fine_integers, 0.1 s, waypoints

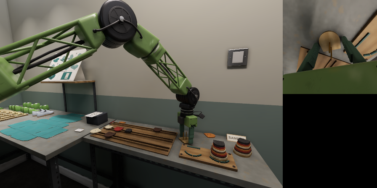R 1025 -81 14, 0 0 -100, -34 -94 0, 69. Base. Camera 461 -479 357, 56 81 -14, 82 -57 -2
102540,-8094,1392,-30921,5437,-27,6949,0,0,0

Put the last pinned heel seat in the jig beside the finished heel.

102546,-8093,662,-30942,5562,-69,6948,87,-20,6
